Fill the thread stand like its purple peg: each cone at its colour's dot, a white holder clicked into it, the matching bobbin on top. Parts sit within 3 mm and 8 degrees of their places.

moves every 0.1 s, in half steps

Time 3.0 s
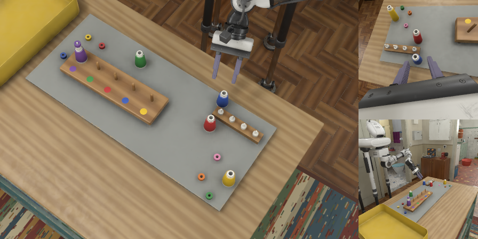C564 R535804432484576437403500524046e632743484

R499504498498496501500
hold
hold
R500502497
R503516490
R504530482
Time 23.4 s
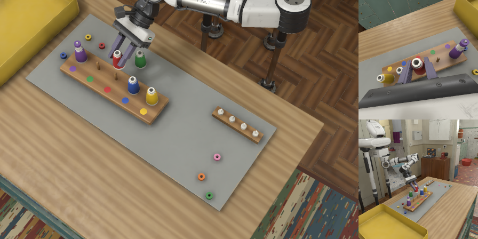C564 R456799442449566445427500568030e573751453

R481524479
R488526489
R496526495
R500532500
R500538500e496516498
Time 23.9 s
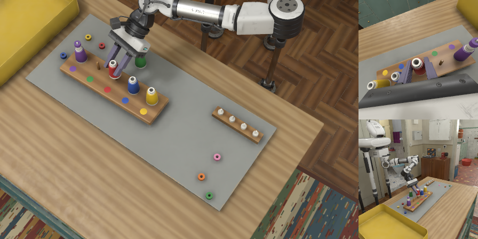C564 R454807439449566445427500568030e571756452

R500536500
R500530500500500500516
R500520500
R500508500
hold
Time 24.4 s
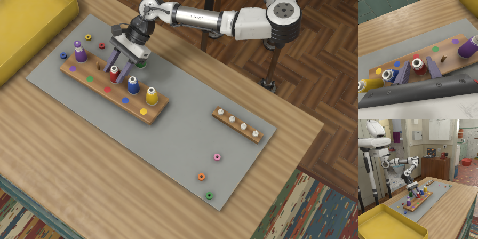C564 R454813439449565444427500568046e570760452

hold
hold
R500500500
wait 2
R508486507
R514470514
R525454526
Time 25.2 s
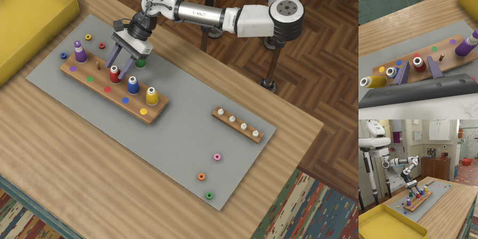C564 R456809442449565444427500568046e571758452

R537452537502500499500
R551474551503504498500e542474508
R564502562503508498500e556486509
R567516565503510498500e557494511
R563518560502510496500
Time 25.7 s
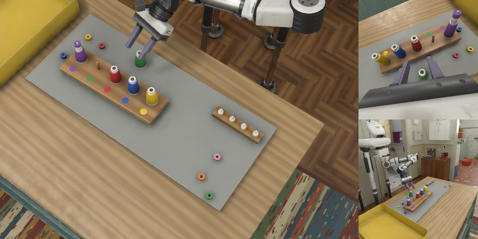C564 R471805457446567449431500572046e584753454

R547514547
R532510531502504499500
R517506515
hold
hold
hold
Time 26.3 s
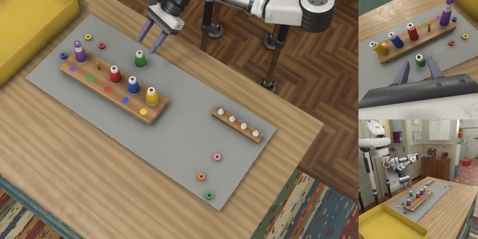C564 R477807463446568451433500574046e590753455

R491514495
R484526490
R483532488
R484534487
R484530487
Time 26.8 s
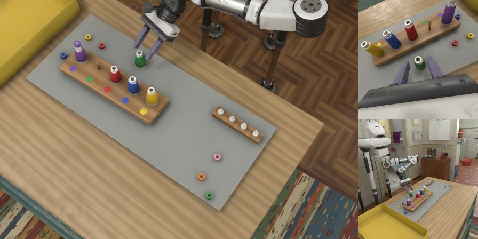C564 R473814460446568451433500574046e587758454

R487528490
R488524492e488512497
R491518492500500500460e490504497
R493510495500500500460
R499506498500500500460
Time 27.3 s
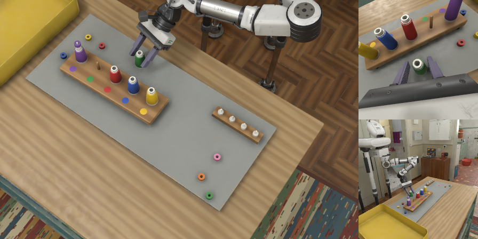C564 R471819458446568451433500574046e584761453

hold
R500500500500500500463
hold
hold
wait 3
R500484500
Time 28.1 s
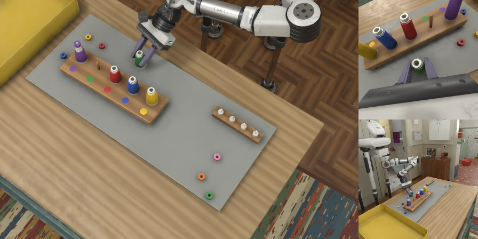C564 R471820458446568451433500574030e584761453

R496468501
R479452496500502500500
R458444492500506500500
R437446488500508500500e456466496
R423450487500510500500e443470496
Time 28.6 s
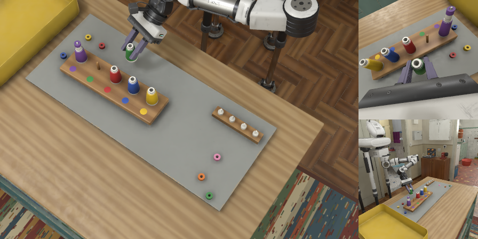C564 R462808456444568453435500576030e578754453

R422454488500508500500e442472498
R430458489498508501500
R450468491498506501500
R467480493501504502500
R483490498
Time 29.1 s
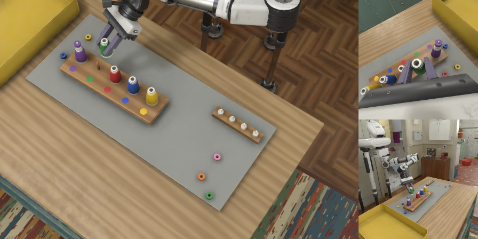C564 R446798453441569457440500580030e566749453

hold
R500500500
hold
R499502498
R487508490
R474516480
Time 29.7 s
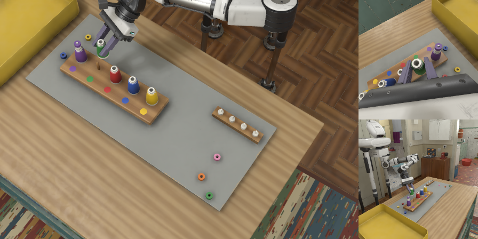C564 R443799452441568457440499580030e565750453

R471520480
R478522485
R488524492
R495528497
R499532498
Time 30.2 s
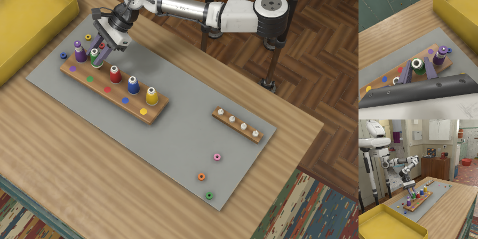C564 R439806449441568457441500580030e560755452

R502538499
R502536499e499516498
R500532500500500500516e497508500
R500520500e497508500
R500508500
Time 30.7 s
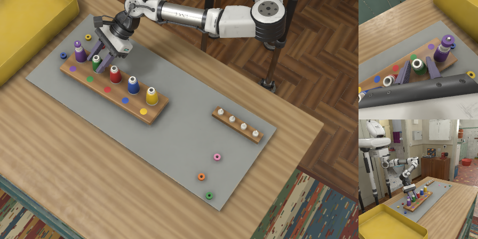C564 R439814449441568457441499580046e560759452

hold
hold
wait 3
R508484504
R517468509500500500482
R531450514
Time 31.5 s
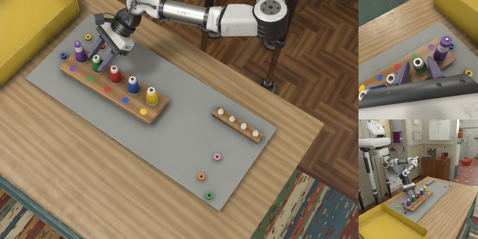C564 R441810449441568457441500580046e562757452

R546440512500496500500
R566446493499488498500
R584460474500482500500e573468508
R595472465498480501500e584472513
R600480462498478501500
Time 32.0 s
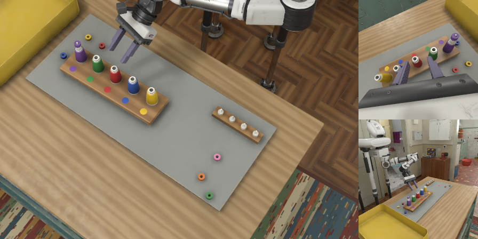C564 R460797446446568450432500573046e579748454

R600488462500478500500
R600496462500476500500
R600500462499476498500e580492526
R601502461499478498500e582494532
R601504461500476500500e581500535
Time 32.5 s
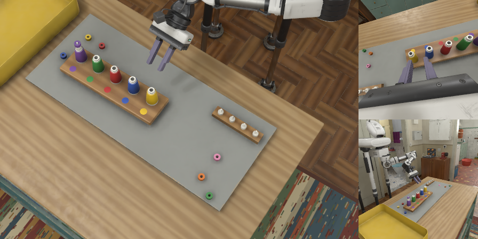C564 R488796436458567439418500557028e602747461

R601510461498474501500e573504537
R600518462498474501500e569506539
R600522465500476500500
R597528464500478500500
R595536465499480498500
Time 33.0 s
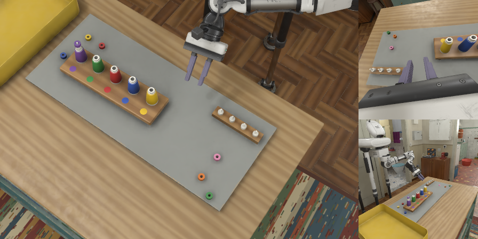C564 R516801426472566430407499537028e621750472

R589542468499480498500e551522539
R579540471500482500500e544518536
R559532478500486500500e528516526
R538524487500490500500e518512516
R518512494
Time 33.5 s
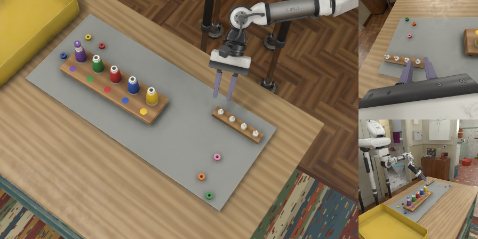C564 R535810420483566427403500523028e632755480

R506504498
hold
hold
R498516491
R496530482
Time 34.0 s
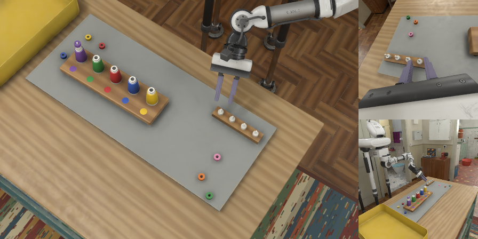C564 R535813418483566427403500522028e632756480

R494534479
R495532481
R495528484
R497522487500500500472
R498514491
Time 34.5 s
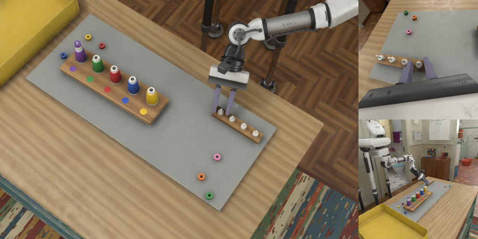C564 R534821414483566427403500523027e630763478

hold
R500502500
hold
hold
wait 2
R500484500e497484500
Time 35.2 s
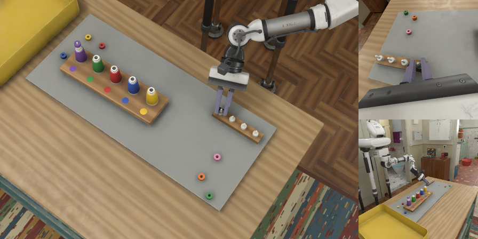C564 R534821413483566427403500522015e630763477

R498466501e501472502
R494452505e494468499
R483452508e489470493
R459464519498508501500e480480485
R438474531498516501500e469486476
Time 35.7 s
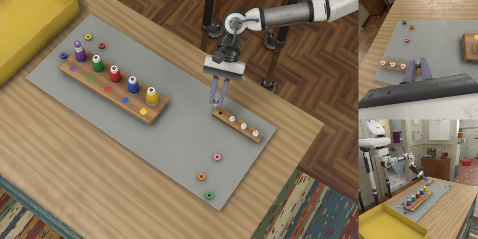C564 R528810417480566427404500526015e627756476

R420480541500518500500e460490465
R408480545500520500500e446490458
R405480547500520500500e441488458
R406480549500520500500
R406480549500520500500
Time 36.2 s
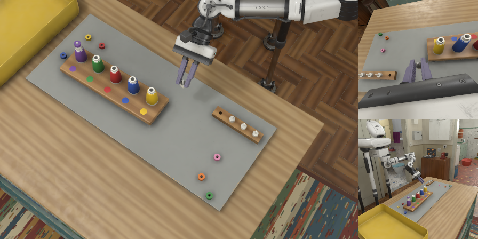C564 R503804429467566432410500543015e613753465

R406480549500522500500
R406478549500522500500e428486467
R406480549500520500500e422484470
R405480547500520500500e418488473
R405480547500520500500e420494476
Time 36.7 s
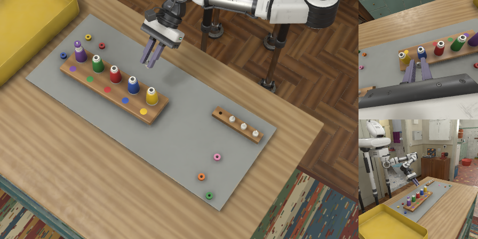C564 R476799442455566440420500560015e592750456

R406478549501520502500e420492482
R407478550500520503500e419490488
R410480548498520501500
R420482543500518500500
R439486533500514500500
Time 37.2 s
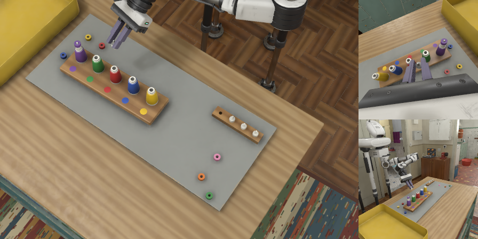C564 R453793455445566449432500573015e570748453

R461490521500510500500
R480494511
R494498502
hold
hold
hold
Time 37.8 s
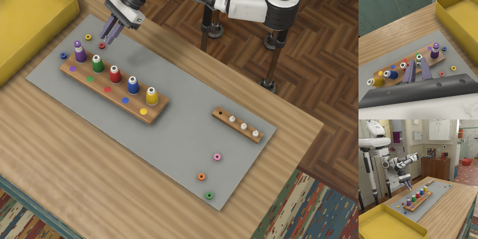C564 R449792457443566450434500575015e566748453

R488506489
R475510479
R465514472
R464516470
R473518478
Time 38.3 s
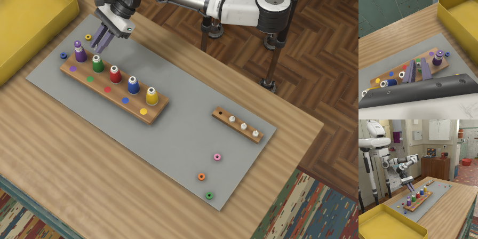C564 R441796450444566450434500575015e561750453

R486520488
R493522495e494506499
R499522498
R500522500
R500522500
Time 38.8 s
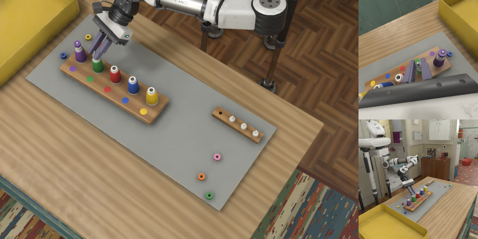C564 R440802449443566450434500575015e559753452

R500522500
R500522500
R500518500
hold
R500516500
hold
R500514500
R500508500
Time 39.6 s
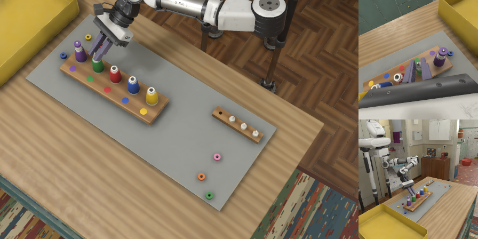C564 R440803449443565449434500575015e559755452

R500502500503500498513
hold
hold
hold
hold
hold
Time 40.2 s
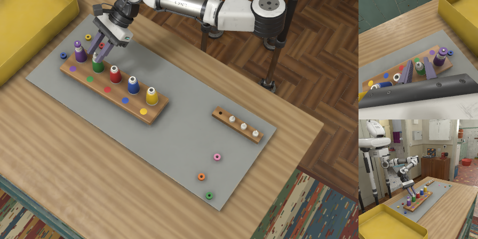C564 R440803449444566450434500575028e559755452

R501496502
R508482507
R519470511
R539464507500496500500
R560468496500490500500
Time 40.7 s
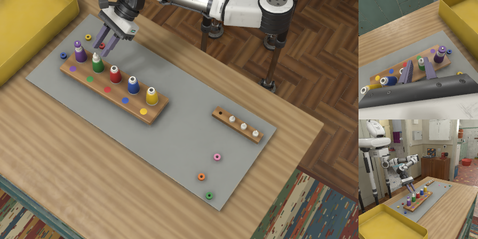C564 R446797451445566449432500574028e563751452

R581488479500484500500e567482503
R595508465500480500500e581492505
R602516458500480500500e586502509
R602518458500480500500e587504513
R602520458500478500500
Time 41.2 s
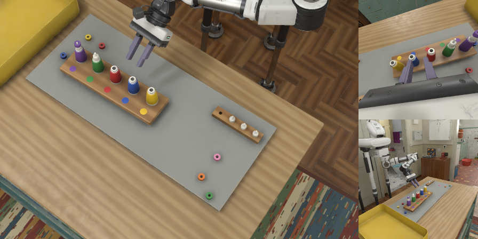C564 R473799441454565440420500560028e584750454

R602520458499478498500
R602518458502478499500
R603516459502478499500e580504531
R603518459500478500500e577500536
R602518458500478500500
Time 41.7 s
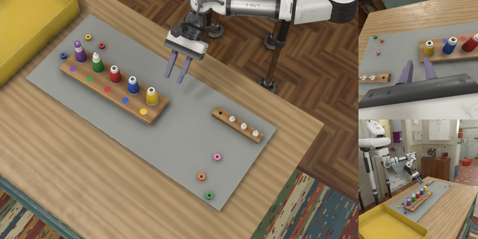C564 R501804430468566432409500542028e607752462

R602518458500478500500
R603518459499478498500
R603518459499478498500e566500547
R601516461500478500500
R597516461500480500500
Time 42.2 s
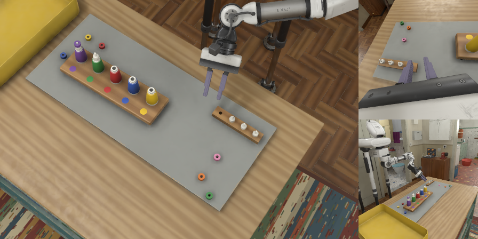C564 R530808419482565426403500523028e626754475

R590516465502482499500
R570512473502484499500e530498532
R546506481500490500500
R521504491
R508502497500498500500
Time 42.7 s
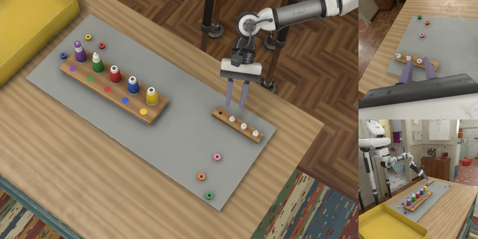C564 R543811414489566425401500514028e634755483

hold
hold
R497514492
R496530482
R497536480
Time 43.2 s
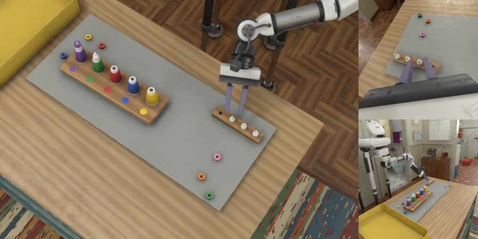C564 R543815411490566425401500513028e633758482

R498532481
R498526484
R497522487500500500472
R498514491
R500506497
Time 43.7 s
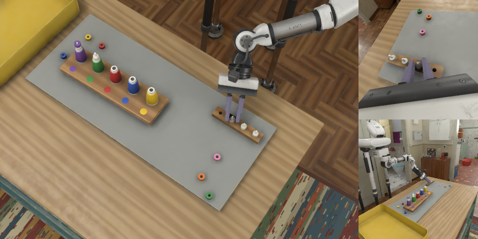C564 R542821408490566426401500513016e632763480

hold
hold
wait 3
R500484500e500480500
R497468500
R492456503
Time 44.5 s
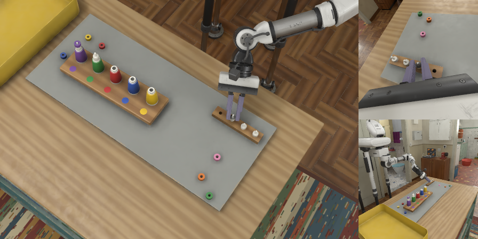C564 R542817408490566425401500513016e632759480

R486454508500502500500
R467462516500508500500
R446474528500514500500e475482481
R426480536500516500500e466486470
R414480543500518500500e459488464
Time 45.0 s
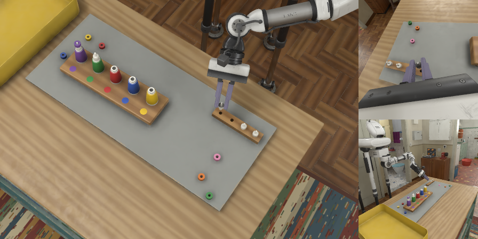C564 R531808414484566427402500522015e627754476

R411480545500520500500e452488462
R410480548500522500500e450492463
R409478546500522500500e449488464
R409480546500520500500e440486463
R409480546498520501500
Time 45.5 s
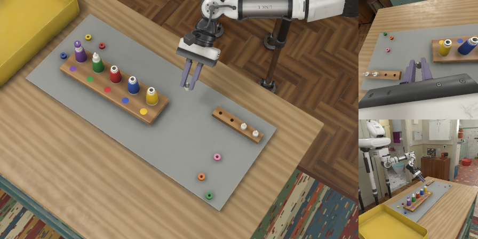C564 R506802426470566431408500540015e613751466

R409478546500520500500
R409480546500520500500
R409478546501520502500e432488472
R410480548501520502500e430484476
R412478547500520500500
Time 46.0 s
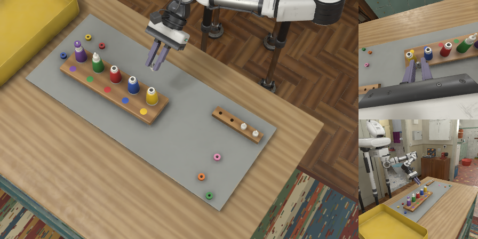C564 R481797439457566438418500557015e594748457

R416480546500520500500
R424482540498518501500
R442486530498512501500
R462490520500508500500
R482496509
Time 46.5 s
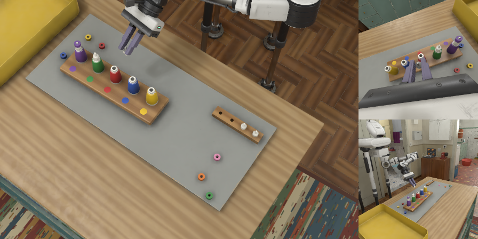C564 R463792448449566444426500567015e578747454

hold
R500500500
hold
R499500498
R490504487
R479510476
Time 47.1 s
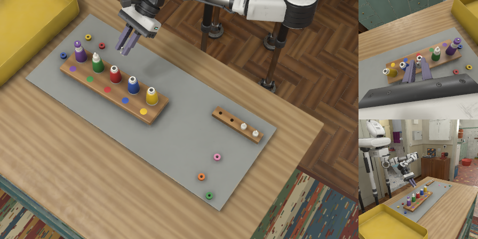C564 R461793447449566444426500568015e577747454

R470514468e479506496
R467516468e479504496
R476516476e482512496
R486520486e492514496
R494522492
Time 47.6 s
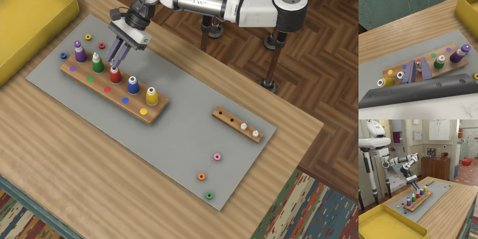C564 R454798440449566444426500568015e572750453

R499522498
R501522502
R500522500
R500522500
R500522500
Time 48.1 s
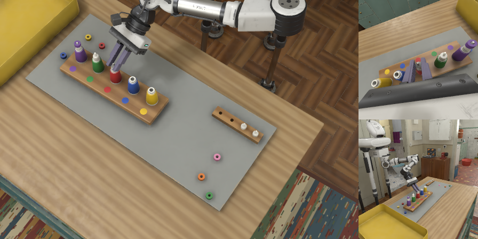C564 R454803440449565444426500568016e571753452

hold
hold
hold
R500508500
R500504500502500499513
R500502500
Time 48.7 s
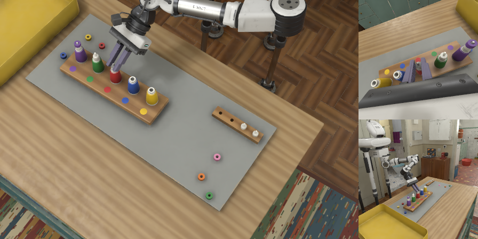C564 R454803440449565444426500568015e571754452

hold
hold
hold
hold
R501496502
R507484505
